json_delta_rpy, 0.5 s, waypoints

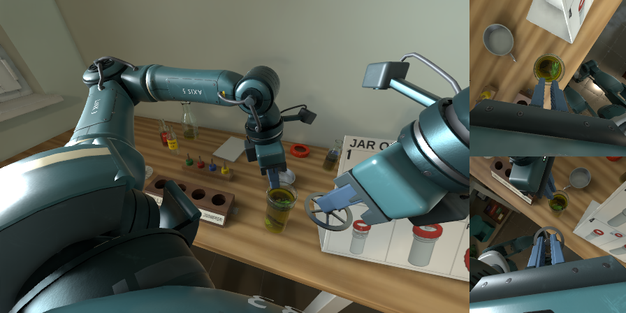R 292 90 285, 8 41 -91, 98 -20 0, 13. L 348 219 188, 19 -17 -97, -67 -75 1, 13. Base. Head 48 38. Camera 87 64 483, 53 58 -62, 74 -67 0

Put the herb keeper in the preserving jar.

{"right": {"position": {"x": 0.1, "y": -0.1, "z": 0.1}, "grip": 0.08}, "left": {"position": {"x": 18.6, "y": -24.2, "z": -31.1}, "grip": 0.00}, "base": {"forward": 0.1, "left": -0.2, "turn_left": 0.0}}
